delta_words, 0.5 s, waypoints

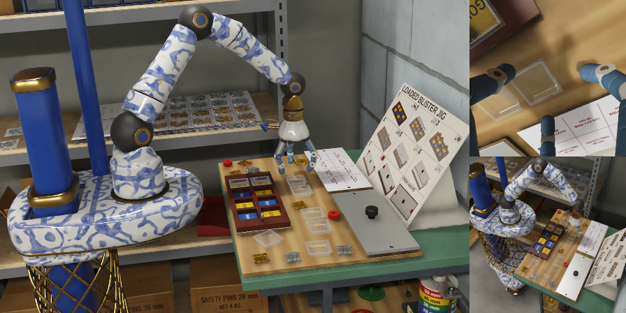R 134 703 1576, -1 100 -1, 81 1 59, 78, tips 0 -47 147, 40 23 147, -40 24 146. Base. Camera 766, -3 39 92, 100 6 0

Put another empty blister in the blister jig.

R right 1 down 28 ccw 1 open 1t500501500i499500500m501499500 B500500500
